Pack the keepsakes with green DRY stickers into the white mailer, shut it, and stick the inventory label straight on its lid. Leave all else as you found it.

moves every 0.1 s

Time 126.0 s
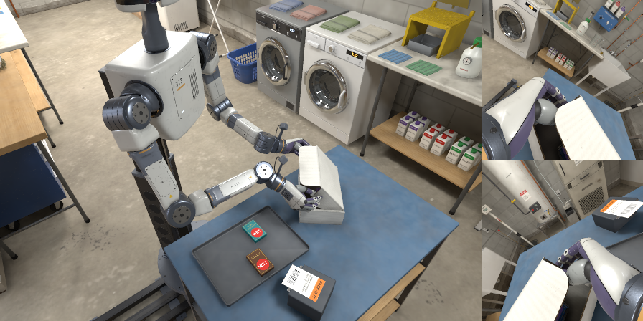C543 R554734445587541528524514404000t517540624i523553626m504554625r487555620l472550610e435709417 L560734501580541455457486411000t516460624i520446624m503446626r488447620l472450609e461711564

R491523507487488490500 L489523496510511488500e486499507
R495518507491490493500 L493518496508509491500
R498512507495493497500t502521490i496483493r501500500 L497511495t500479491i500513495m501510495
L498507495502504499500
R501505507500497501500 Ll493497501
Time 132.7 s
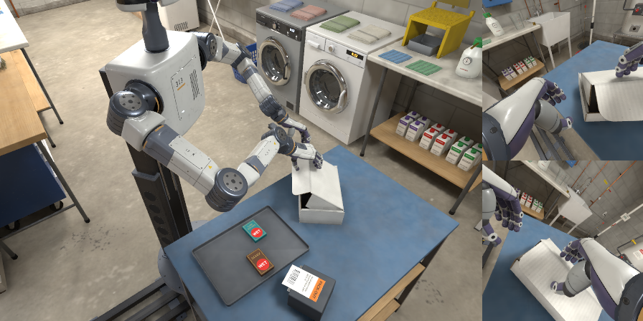C543 R550727482517598503596483522058t515510624i521583625m504583626r488584622l473586609e479671402 L549736519506590457402498482040t515481624i520426625m504426625r488426622l473424609e487670608

L514501503504515511500
L516500503503514511500
L516500502502514510500
L516501503502514509500
Rt500501500 L516502503501513508500
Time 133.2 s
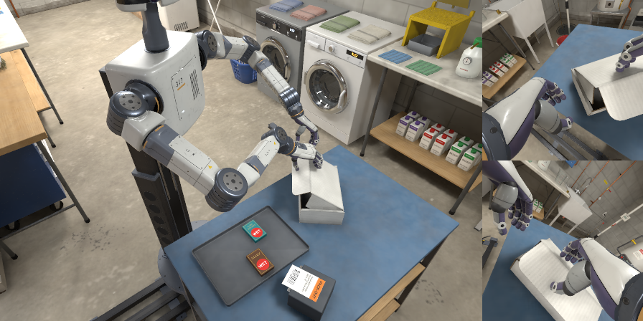C543 R550727482517598503596483522059t515510625i521583625m504583626r488584622l473586609e479671402 L555737521482591463402483504040t515481624i520426625m504426625r488426622l473424609e497663607

L516501503500512508500
L516501503499512507500
Rt500501499 L517501503499513507500
L517502503499513506500
L519502503498513506500
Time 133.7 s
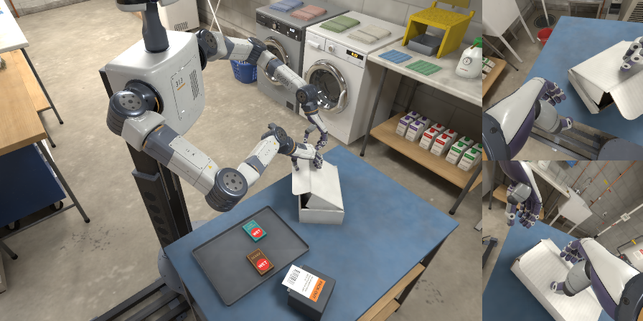C543 R550727482517598503596483522058t515510624i521583625m504583626r488584622l473586609e479671402 L563737523462587469409470527040t515481624i520426625m504426625r488426622l473424609e503664602

L519502503497514506500
L521501504497514505500
L521501504497514504500
L519502504497513503500
L516502503497511503500
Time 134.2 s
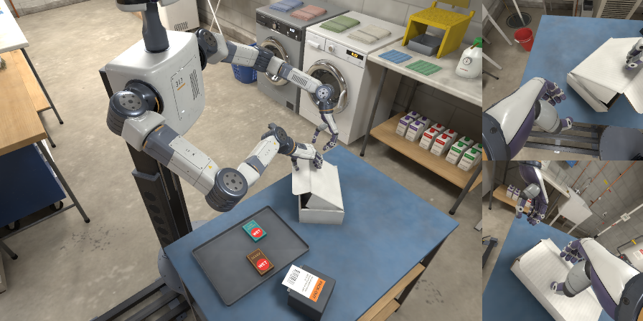C543 R550727482517598503596483522058t515510624i521583625m504583626r488584622l473586609e479671402 L572738525448582475420464549040t515481624i520426625m504426625r488426622l473424609e511669591

L512501502498508502500
L508500501499505501500
Rt500501501
L501500501500501500500
hold
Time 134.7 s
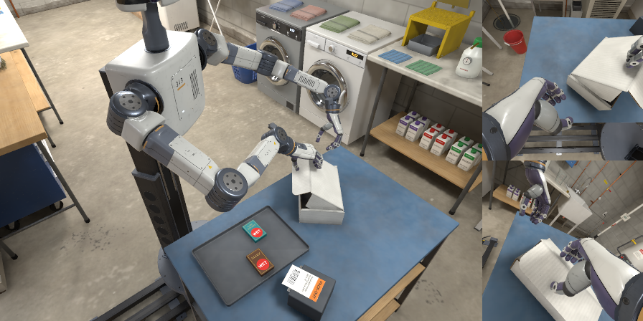C543 R550727482517598503596483522058t515510625i521583625m504583626r488584622l473586609e479671402 L576738526444580478426464556040t515481624i520426625m504426625r488426622l473424609e514670586

Rt500501500
hold
Lt504498501i501496500m500499500
Lt528485499i502480500m500487503r499495500l499499500
Lt548464487i503458493m500462501r498477501l496491499
Lt548445469i505443478m500440490r497458495l492477494
Lt522436456i504453474m500441479r496446483l490464484
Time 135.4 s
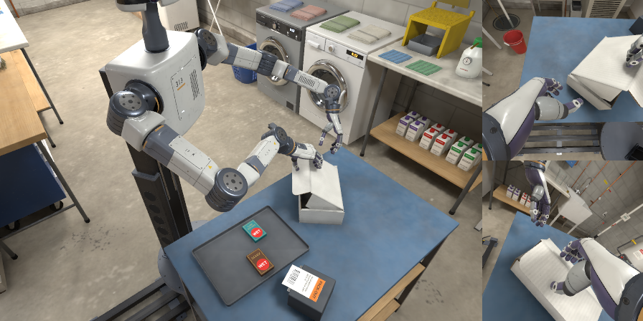C543 R550727482517598503596483522058t515510625i521583625m504583626r488584622l473586609e479671402 L576738526444580478426464556048t562450614i524385619m504389627r486403623l469414608e514670586

Lt495447461i503475482m501465482r497458480l491466480
Li501491492l496480486
Lt488486489i501495495m500491491r499489491l498492493
Lt494495498r499494495l499495495
Rt500501499 L500502496t497499500i500498497r500495496
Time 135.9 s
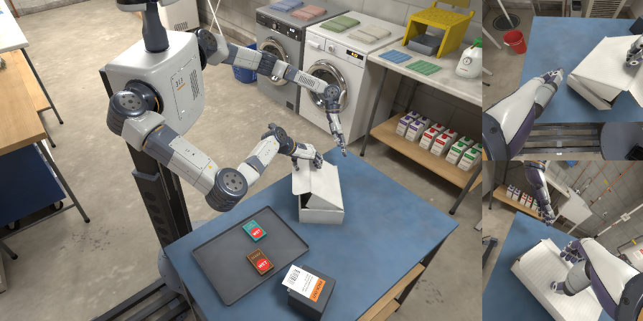C543 R550727482517598503596483522058t515510625i521583625m504583626r488584622l473586609e479671402 L576738526444580478426464556028t558397574i527358599m504350606r483360602l461381589e514670586

L500504491t498500501m500498498r500496496
R501501499500501500500 L499508481t500500501r500498498
L498512470t499499500
R501501499 L496515461t500499500
R501502498 L495515458t501500500
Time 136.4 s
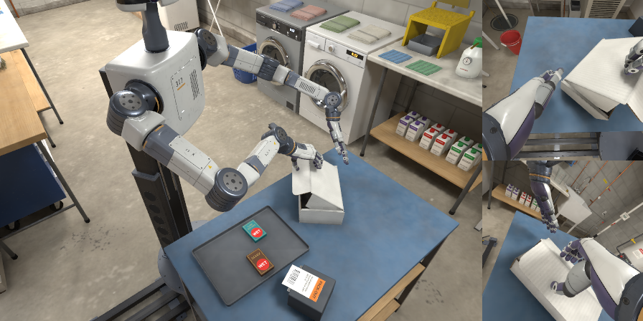C543 R550728482517599503596483521058t515511624i521583625m504583626r488584622l473586609e479671402 L575742515444580478426464556030t557397574i527357597m504346602r482355598l460377585e516673579

Rt500500501 L494514458t499500500e507508478
R501502499500500501500 L493512459499500500500t499500500
R501502500 L492510463t499499500
R501502500500500501500t499500500 L490509467t500499500
R501503500500500502500e503496501 L488507474t499499500
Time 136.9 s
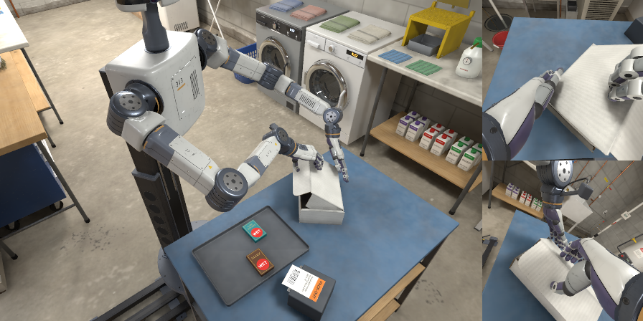C543 R550728482516599503596484521058t515510625i521583625m504583626r488584622l473586609e479671402 L571748495444580477426464557030t557396574i527357597m504346602r482355598l460377585e518678569

R503503500499500502500 L487505482t501500500
R506504500 L488504491t499500500
R510506499 L491503497t501500500
R513507498 L495502501t499500500
R515507498500500501500 L497502501t499499500
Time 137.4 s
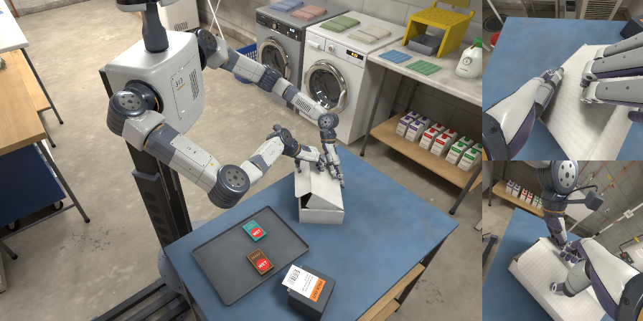C543 R553731481514599502597486521061t516507624i521583625m504583626r488584622l473586609e481670404 L566750491444580477426464557031t557396574i526355595m504346602r482355598l460377585e517679569

R513506499t499504500 L497502501t499500500
R511504499500500501500t498505500
R507503499t499506500i500497500m500499499r500493500l500494500 Li501502503
Rt499510500i500495500m500498499
Li501503504
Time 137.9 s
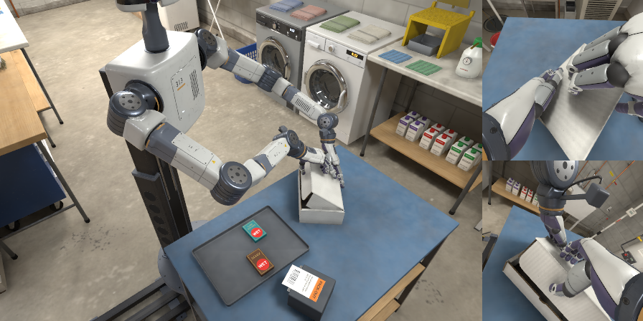C543 R557732481512599502597488521061t516506624i521582625m504582625r488579622l473581609e482670407 L566750491444580477426465557031t556396574i527354594m504346602r482355598l460377585e517679569

Li500504505
L498502500
Li500504505
Rt500507500 Li500504505
Rt500505500i500499500 Li500505506l500501501
R500503499t500504500 L498502500501501501500
R499505499500500499500t499503500i499500500m500501500 Li501506506
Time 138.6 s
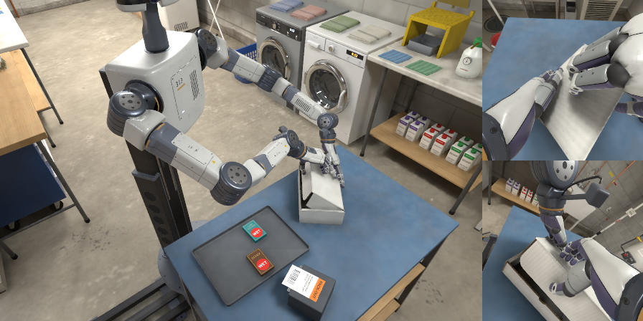C543 R557733481512599502597488521059t516507624i521581625m504581625r488577622l473580609e482670407 L566750491445580477425465556031t556396574i527355595m504346602r482355598l460378586e517679569

R497509499501500497500 Li501505505
R495512499501500495500 Li501505506l500500499
R493514499501500493500t499505500i500499500
R493514499502500492500t499507500i501498500m500499500 Li500505506l500499499
R493514499502500491500t499508500i501496500e486516495 Li500505506
